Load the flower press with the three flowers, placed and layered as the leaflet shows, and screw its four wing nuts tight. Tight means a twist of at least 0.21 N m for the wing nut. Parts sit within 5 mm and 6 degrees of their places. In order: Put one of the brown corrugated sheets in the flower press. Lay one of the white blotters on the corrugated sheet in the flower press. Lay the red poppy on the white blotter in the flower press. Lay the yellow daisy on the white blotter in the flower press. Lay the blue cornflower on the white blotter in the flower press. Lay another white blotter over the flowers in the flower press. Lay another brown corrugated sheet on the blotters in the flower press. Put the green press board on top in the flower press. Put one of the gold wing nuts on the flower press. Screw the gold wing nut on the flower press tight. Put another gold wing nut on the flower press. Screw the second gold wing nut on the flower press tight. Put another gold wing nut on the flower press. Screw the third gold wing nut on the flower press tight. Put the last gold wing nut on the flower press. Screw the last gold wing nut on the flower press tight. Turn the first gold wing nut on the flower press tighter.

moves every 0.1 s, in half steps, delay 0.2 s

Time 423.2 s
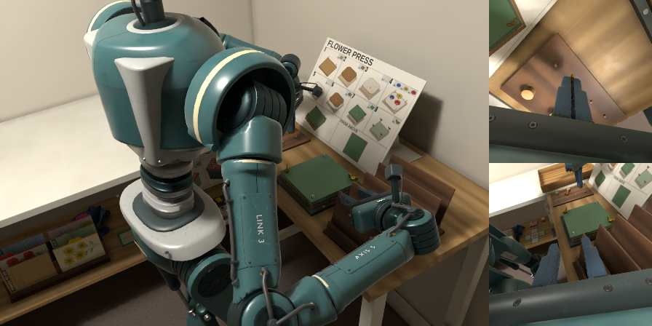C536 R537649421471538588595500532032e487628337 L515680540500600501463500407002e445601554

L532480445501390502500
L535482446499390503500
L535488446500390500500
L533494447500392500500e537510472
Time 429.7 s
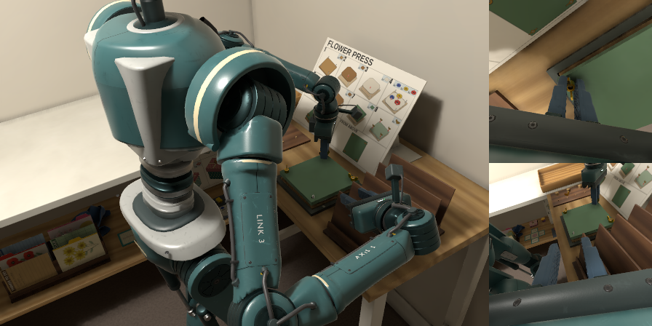C536 R537649421471538588595500532032e487628337 L537684508500600501460501409012e471605534

L500500500500602500527
L500500500500518500500
L501500502500432500500
L500500500500390500500
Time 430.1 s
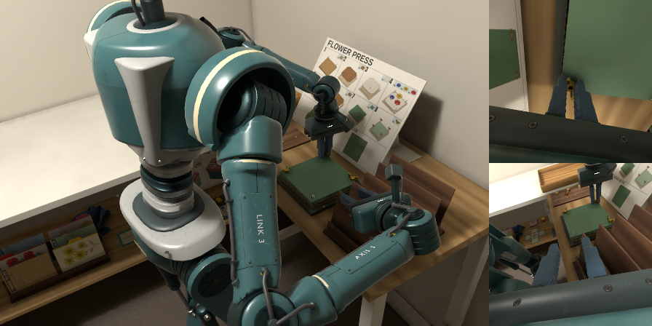C536 R537649421471538588595500532032e487628337 L537684508500600501404500471016e472603535

L500500500500380500500
L500500500500382500500
L501500502502382499500
L500500500500380500500
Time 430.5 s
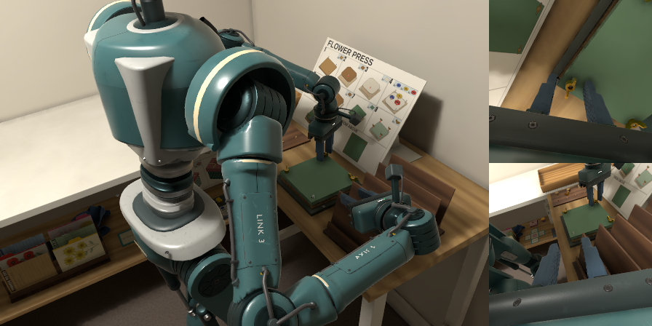C536 R537649421471538588595500532032e487628337 L537684508500600501445501417039e471605535

L500500500500380500500
L500500500500382500500
L500500500500380500500
L498500501500380500500
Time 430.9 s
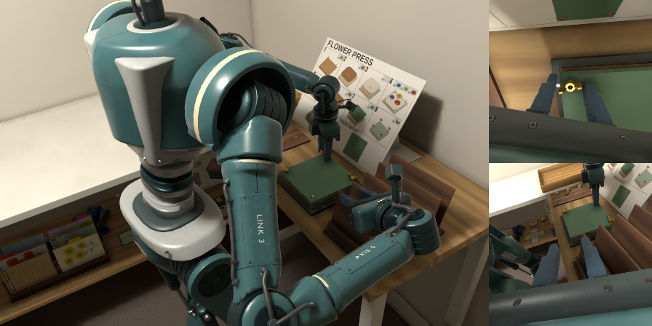C536 R537649421471538588595500532032e487628337 L537684508500600501530501405039e470608534

L501500502500380500462
L500502500500380500500
L500500500500390500500
L500500500500432500500
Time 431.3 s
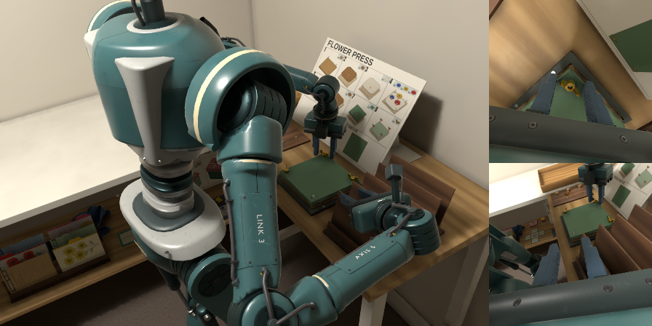C536 R537649421471538588595500532032e487628337 L537684508500600501593500464037e469611534

L500500500
hold
L500500500500500500500
hold
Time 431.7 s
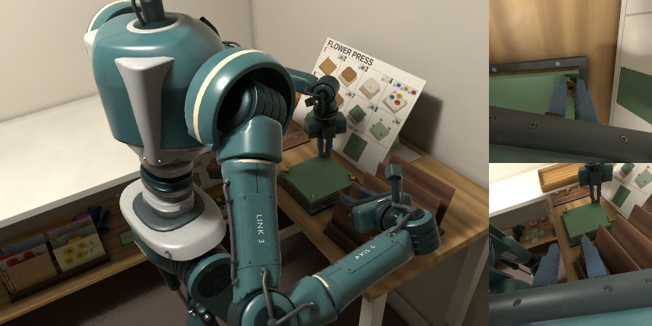C536 R537649421471538588595500532032e487628337 L537684508500600501599500517012e468613533

hold
L500500500500550500500
L502500499500600500500
L500500500500616500500
L500500500500618500500
L499500498500620500500
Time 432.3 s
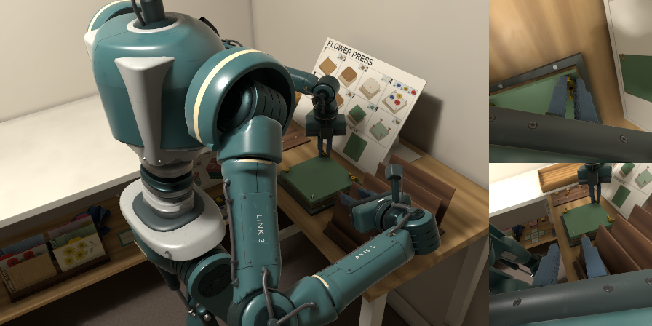C536 R537649421471538588595500532032e487628337 L537684508500600501598500481012e469611533

L499500498500620500500
L499500498500618500500
L499500498500620500500
L499500498500620500500
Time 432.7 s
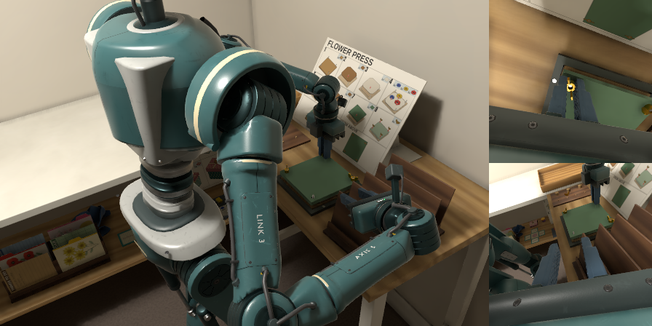C536 R537649421471538588595500532032e487628337 L537684508500600501546501411012e470608534

L500500500500620500500
L500500500500620500500
L500500500500620500500
L500500500500618500500
